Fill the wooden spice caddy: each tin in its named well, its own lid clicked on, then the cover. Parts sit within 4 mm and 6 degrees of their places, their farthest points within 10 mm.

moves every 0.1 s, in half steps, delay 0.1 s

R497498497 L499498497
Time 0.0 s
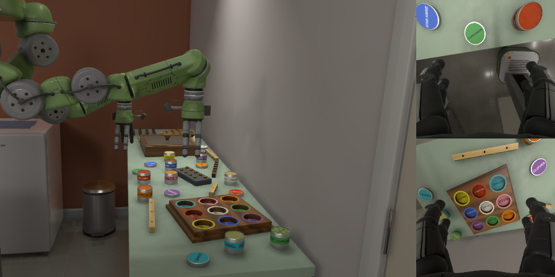C511 R489567540500600500498500600126t518426647i518574647m482574647r482426647e417521517 L415592646500600500502500400126t518574647i518426647m482426647r482574647e357552600

hold
hold
L496498499
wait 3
B500501500
B500505501
B501511502
B502517503
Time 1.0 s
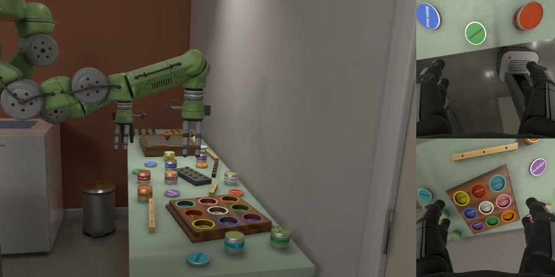C511 R489567542500600500498500600126t518426647i518574647m482574647r482426647e417521519 L415592648500600500502500400126t518574647i518426647m482426647r482574647e357552602

B502523504
B502529506
B503535507
R496498505 B504540507
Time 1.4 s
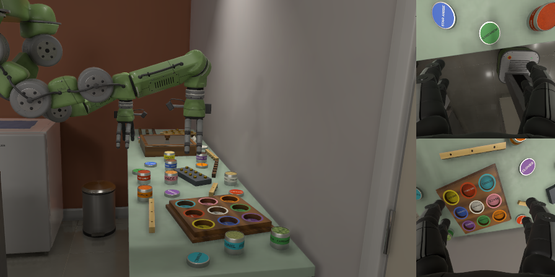C511 R490567556500600500496500600126t518426647i518574647m482574647r482426647e419521532 L414592661500600500504500400126t518574647i518426647m482426647r482574647e357552614

B504544508
B504548509
B504552510
B504556510
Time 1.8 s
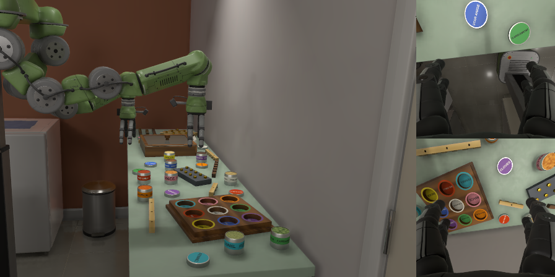C511 R491567580500600500494500600126t518426647i518574647m482574647r482426647e420521554 L412592683500600500506500400126t518574647i518426647m482426647r482574647e356552634

B504558511
B505561512
B505564512
B506566512
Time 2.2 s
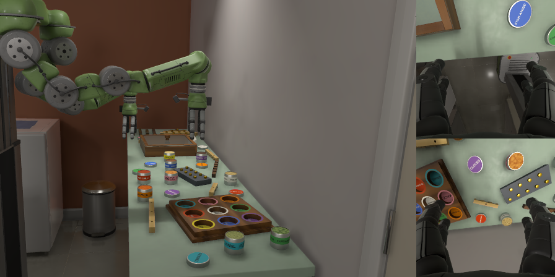C511 R491567610500600500490500600126t518426647i518574647m482574647r482426647e421521582 L409592710500600500509500400126t518574647i518426647m482426647r482574647e355552660

B505567512
B505566512
B505566512
B506565512
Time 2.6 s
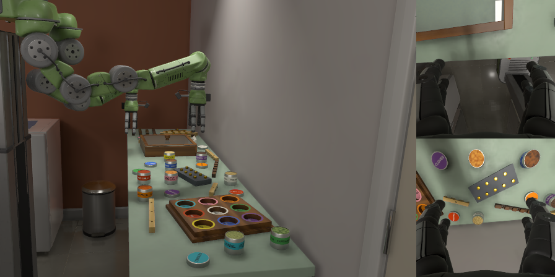C511 R490567644500600500487500599126t518426647i518574647m482574647r482426647e421521612 L404593741500600500513500401126t518574647i518426647m482426647r482574647e352552688

B506565513
B505564512
B505561511
B505558511
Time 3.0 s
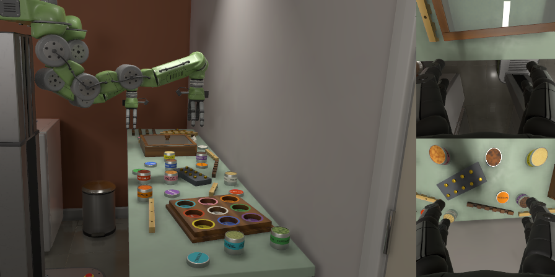C511 R488568676500600500484500599126t518426647i518574647m482574647r482426647e420521642 L399593770500600500516500401126t518574647i518426647m482426647r482574647e349552715

B504555511
B504552510
B504547508
B504542508
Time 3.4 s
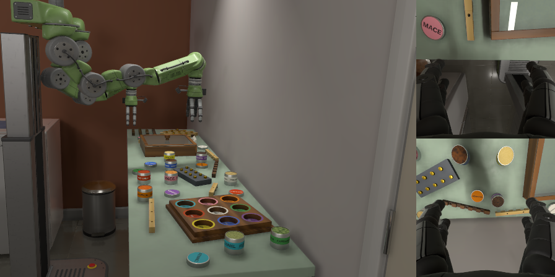C511 R486567702500600500481500598126t518426647i518574647m482574647r482426647e419521666 L394593794500600500519500402126t518574647i518426647m482426647r482574647e345552738

B503537507
L499498496 B502532506
B502527505
B502521504
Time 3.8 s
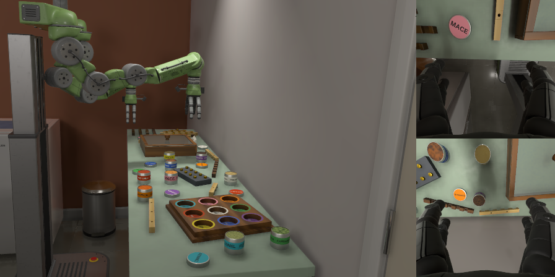C511 R484568719500600500479500598126t518426647i518574647m482574647r482426647e417521681 L390593809500600500521500402126t518574647i518426647m482426647r482574647e342552752

B502515503
B501509501
hold
hold
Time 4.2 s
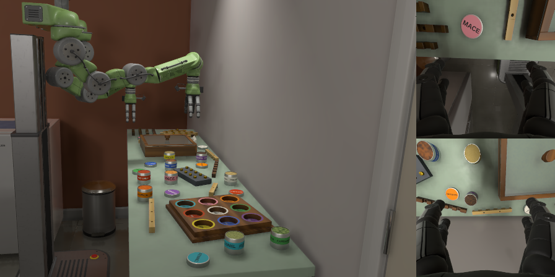C511 R483567724500600500479500598126t518426647i518574647m482574647r482426647e417521686 L389593813500600500521500402126t518574647i518426647m482426647r482574647e341552756

hold
hold
hold
hold
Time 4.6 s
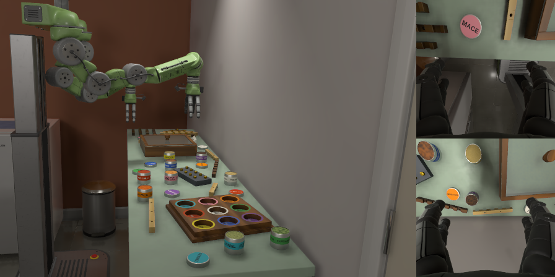C511 R483567723500600500479500598126t518426647i518574647m482574647r482426647e417521686 L389592813500600500521500402126t518574647i518426647m482426647r482574647e342552756

hold
hold
hold
R500498494500498500500 L499498497500502500500t500499500i500501500m500501500r500499500
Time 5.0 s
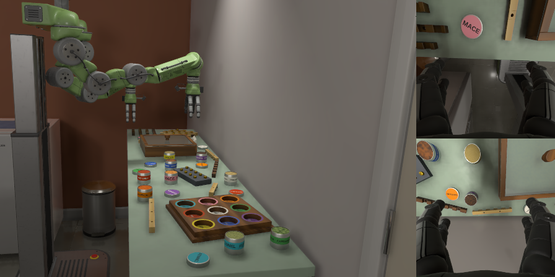C511 R483567724500600500479500598126t518426647i518574647m482574647r482426647e417521686 L389593813500600500521500402126t518574647i518426647m482426647r482574647e342552756

R506498487500492500500t500506500i500494500m500494500r500506500 L504498501500516500500t500494500i500506500m500506500r500494500
R515500482500484500500t500512500i500489500m500489500r500511500 L508498507500530500500t500488500i500512500m500512500r500488500
R520506479500480500500t500511500i500489500m500489500r500511500 L512498508500538500500t500489500i500511500m500511500r500489500
R518510483500480500500t500509499i500490499m500490499r500510499 L512500508500538500500t500491500i500511500m500511500r500489500
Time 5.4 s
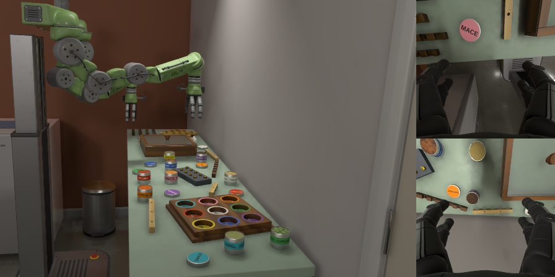C511 R486568721500600500469500595110t518437647i518563647m482563647r482437647e419519685 L391593814500600500504500400109t518563647i518437647m482437647r482563647e343552758

R513518486500480500500t500506500i500489500m500489500r500511500 L512498508500538500500t500494500i500511500m500511500r500489500
R509522486501480498500t500505500i500489500m500489500r500511500 L510498508501540498500t500495500i500511500m500511500r500489500
R507526485501478498500t500505500i500488500m500488500r500512500 L510500508501540498500t500495500i500511500m500511500r500489500
R506526487500478500500t500507500i500489500m500489500r500511500 L510502508500538500500t500493500i500511500m500511500r500489500
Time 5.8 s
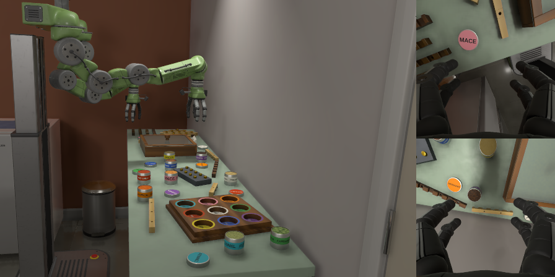C511 R489573718500600500455500590089t518445647i518550647m482550647r482450647e420521684 L394593817500600500475500403089t518555647i518450647m482450647r482550647e346554761

R508526488500480500500t500508500i500489500m500489500r500511500 L510502508502538501500t500492500i500510500m500510500r500490500e513498511
R510528489502480501500t500508500i500490500m500490500r500510500 L510504508502540501500t500492500i500504500m500504500r500496500e509496510
R510528489503480499500t500509500i500495500m500495500r500505500 L510504508500540500500t500491500i500504500m500504500r500496500e511496510
R508528488501480498500t500509500i500496500m500496500r500504500 L510504508500538500500t500501500i500501500m500501500r500499500e511498512
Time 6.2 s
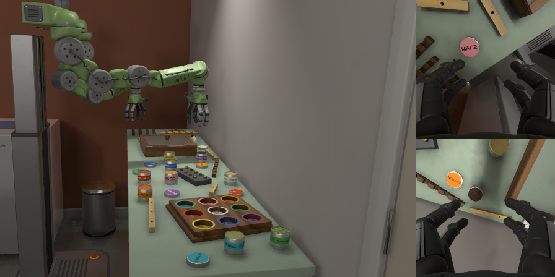C511 R491579717500600500443500582067t518455647i518538647m482538647r482462647e422523683 L396594819499600500449500414070t518545647i518458647m482458647r482542647e348553763

R506526487500480500500t500509500 L510502508501538498500t500496499i500513498m500513498r500487498e509498510
R506526487500480500500t500505499i500488498m500488498r500512498 L510504508501538498500t500498500i500501500m500501500r500499500e509496510
R508526488501480498500t500501500i500499500m500499500r500501500e510518497 L512504508500538500500t500495500e506494506
R508526488501480498500t500501500 L512502508500538500500t500497500
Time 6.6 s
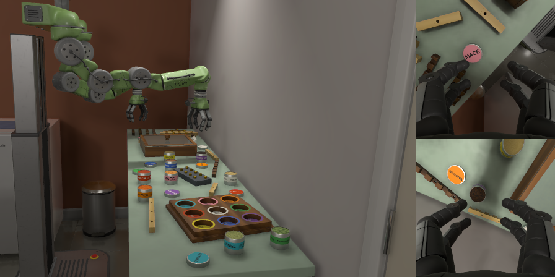C511 R493585715500600500431500573052t518463646i518531646m482531646r482469646e423525682 L399595821500600500428500431063t518542647i518463647m482463647r482537647e349552765

R508528488500478500500 L510504508500540500500
R508526488500478500500 L509502510501540498500
R508526488500480500500 L510504508501538498500
R506526487501482498500 L510502508500538500500
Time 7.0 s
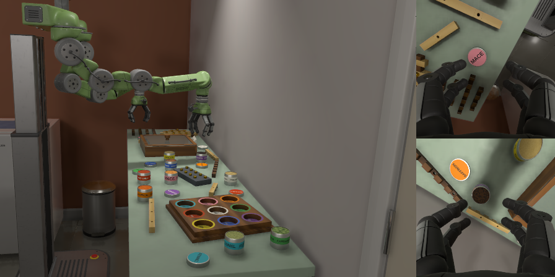C511 R496591713500600500421500561056t518464647i518536647m482536647r482464647e425527682 L401596823500600500411500454063t518540647i518461647m482461647r482539647e351553767

R506520489501484498500 L510502508502538501500
R503516492500488500500 L510504508502538501500
R501504496500494500500 L510504508500538500500
L510502508500538500500
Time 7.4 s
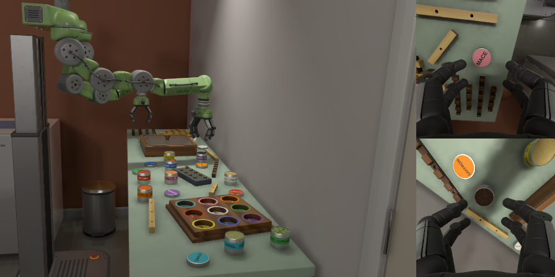C511 R497594711500600500416500554056t518464647i518536647m482536647r482464647e426527681 L404597825500600500402500480063t518540647i518461647m482461647r482539647e354555769

L506502506501532498500
L505502504501522498500
L502500501500512500500
hold
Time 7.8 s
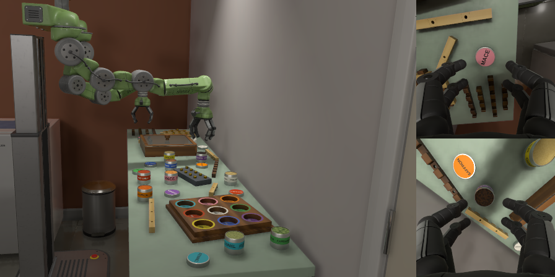C511 R497594712500600500416500554056t518464647i518536647m482536647r482464647e426527681 L405598827500600500400500497063t518540647i518461647m482461647r482539647e355556771

hold
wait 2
R497498497
R494496494 L497496497
L495496496
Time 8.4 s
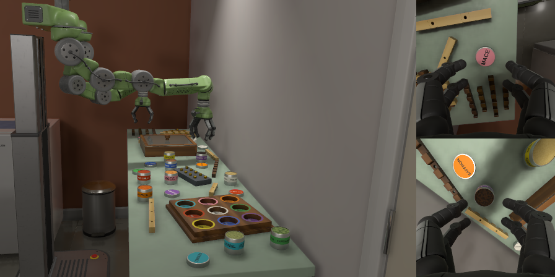C511 R497594711500600500416500554056t518464647i518536647m482536647r482464647e425527681 L405598826500600500400500498063t518540647i518461647m482461647r482539647e355556771

hold
hold
hold
R497504497 L499502497
R497516497e502516501 L499514497e502518501
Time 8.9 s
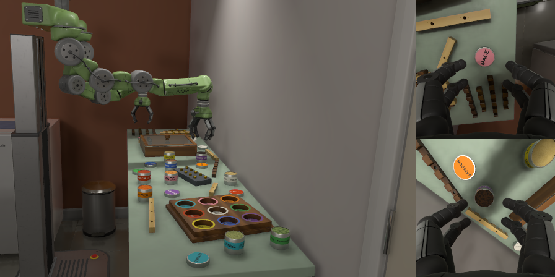C511 R497594711500600500416500554056t518464647i518536647m482536647r482464647e425528681 L405598826500600500400500497063t518540647i518461647m482461647r482539647e355556771

R497532497e502534501 L499532497e502536501
R497546497e502548501 L499546497e502548501
R498546499e504548501 L499546497e502550501
R498542499e502542501 L499540497e502544501
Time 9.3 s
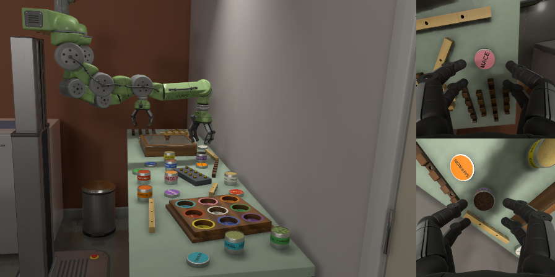C511 R496601711500600500416500554056t518464647i518536647m482536647r482464647e425537681 L405605826500600500400500497063t518540647i518461647m482461647r482539647e355564771

R499526497e502528501 L499526497e502530501
R497508497e502510501
hold
hold
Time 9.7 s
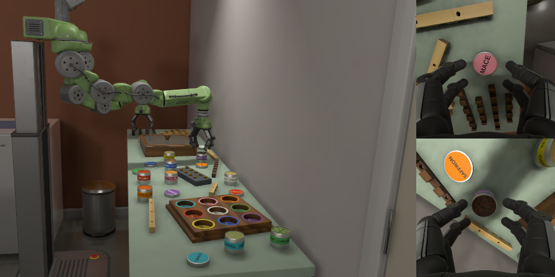C511 R497606711500600500416500554056t518464647i518536647m482536647r482464647e425540681 L405610826500600500400500498063t518540647i518461647m482461647r482539647e355568771

hold
hold
R502520494t500504500i500495500m500495500r500505500 L500532500t500496500i500505500m500505500r500495500
R503540492t500505500 L502560501t500495500
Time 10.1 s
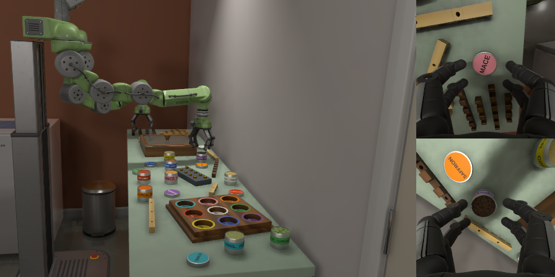C511 R497606711500600500416500554056t518464647i518536647m482536647r482464647e425541681 L405610826500600500400500497063t518540647i518461647m482461647r482539647e355569771

R500542494t500505500i500495500m500495500r500505500 L503562499t500495500i500505500m500505500r500495500
R499528496t500505500i500495500m500495500r500505500 L501542498t500495500i500505500m500505500r500495500
R497514497t500505500i500495500m500495500r500505500 L497524497501500498500t500495500i500505500m500505500r500495500
R497504497t500505500i500494500m500494500r500506500 Lt500495500i500506500m500506500r500494500
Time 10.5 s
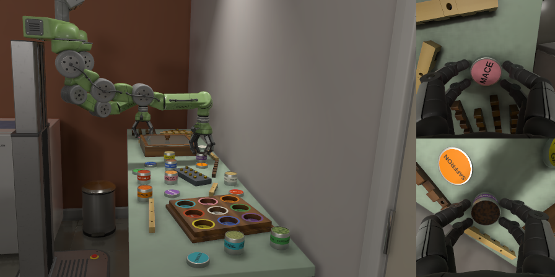C511 R497614710500600500416500554043t518471647i518529647m482530647r482471647e426543681 L406622826499600500400499498050t518533647i518467647m482467647r482533647e354574770

Rt500505500i500494500m500498500r500501500 L499496497t500495500i500506500m500506500r500499500
Rt500501499i500497499m500497499r500503499 Lt500499500i500502500m500502500r500498500
Rt500505499i500493498m500491498r500509498 Lt500496499i500506498m500507498r500492498
Rt500507498i500490497m500489497r500512497 Lt500492498i500511497m500512497r500486497
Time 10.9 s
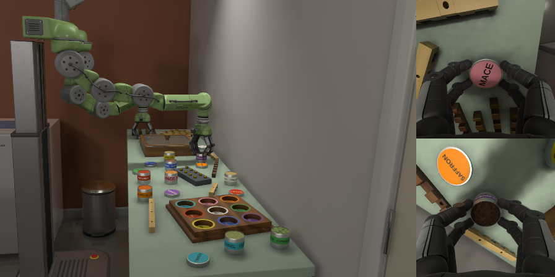C511 R497614710500600500416500554038t518473647i518527647m482528647r482472647e426543681 L405622826500600500400500497045t518531647i518470647m482469647r482532647e354574770

Rr500511497 Lt500490497i500514496m500515496r500484496
hold
R497494497
R497482497 L499496497
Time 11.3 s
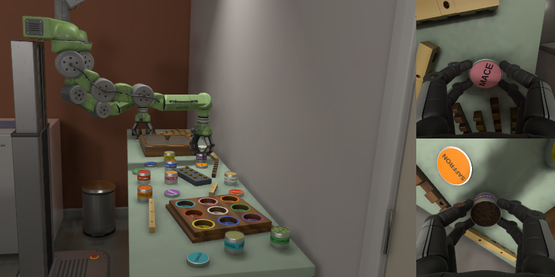C511 R497615710500600500416500554036t519474646i518526647m482527647r482473647e426543681 L406622826500600500400500497042t519529646i518471646m482470647r482531647e354574770

R497464497 L499492497
R497444497 L498482499
R496432492500502500500 L496468499
R491438465500514500500t500507498i500488497m500488497r500512497 L497446497
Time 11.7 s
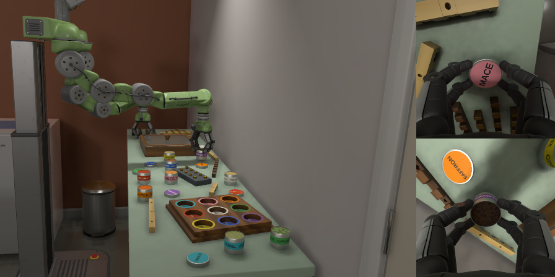C511 R497606710500600500416500554036t519474646i518526647m482527647r482473647e425540680 L406620826500600500400500498042t519529646i518471646m482470647r482531647e355573770

R486456434500528500500t500508497i500487496m500486496r500513496 L499428504
R484472416502536501500i500486496r500514496 L505424535
R485478413502540501500t500508498 L509430573
R485482413499540502500i500487496 L511436592
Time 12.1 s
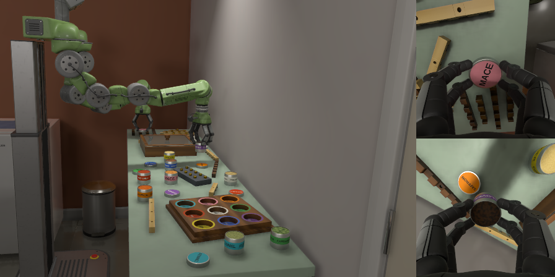C511 R495598698501600501428500570036t519474646i518526646m482527646r482473646e421544672 L406606831500600500400500498042t519529646i518471646m482470647r482531647e359564777

R485482413499538502500e484504459 L510440594e526466547
R485482415499538502500e484500459 L508450577
R484482416499538502500 L505464554
R486484428498532499500 L502478526502500501500
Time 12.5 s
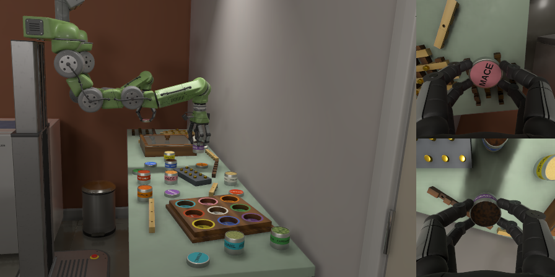C511 R493594681500600501450499587036t519474646i518526646m482527646r482473646e417545663 L408596849500600499400500497042t519529646i518471646m482470647r482531647e365554790

R490492448500522500500
R494494473499512502500
R497496490
hold
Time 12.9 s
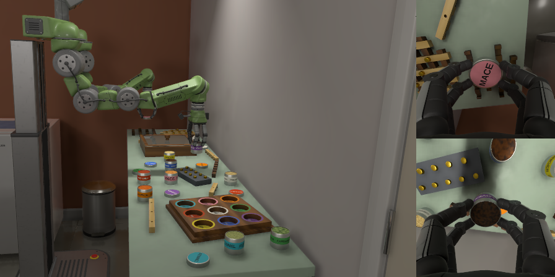C511 R491593672500600501463499593036t519474646i518526646m482527646r482473646e416545661 L408594851500600500400500497042t519529646i518471646m482470647r482531647e365554791

hold
hold
R497498497
B500498500
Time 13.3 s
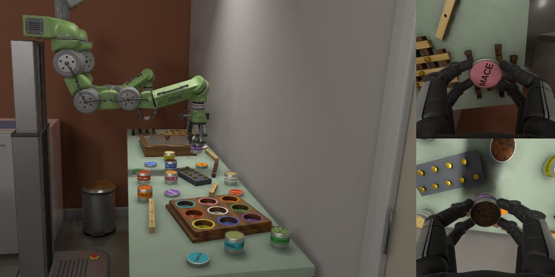C511 R491593672500600500463500593036t519474646i518526646m482527646r482473646e416545661 L409594851500600500400500497042t519529646i518471646m482470647r482531647e365554791

B501494500
B501486500
B502478500
B503471500
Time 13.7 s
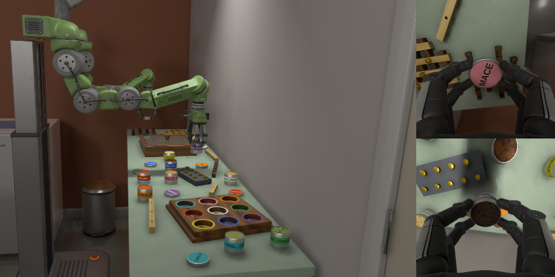C511 R492593669500600500463500593036t519474646i518526646m482527646r482473646e417545656 L409595848500600500400500497042t519529646i518471646m482470647r482531647e367554786

B504464500
B504457500
B505451500
B506447500
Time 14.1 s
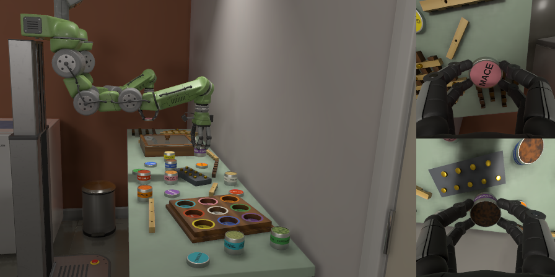C511 R497593653500600500463500593036t519474646i518526646m482527646r482473646e423545640 L415594833500600500400500497042t519529646i518471646m482470647r482531647e372554770

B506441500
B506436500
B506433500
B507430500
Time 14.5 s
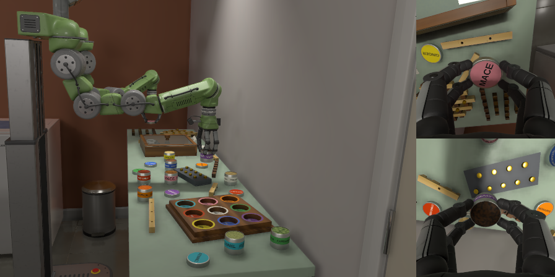C511 R505593630500600500463500593036t519474646i518526646m482527646r482473646e431545615 L422594809500600500400500497042t519529646i518471646m482470647r482531647e380554745

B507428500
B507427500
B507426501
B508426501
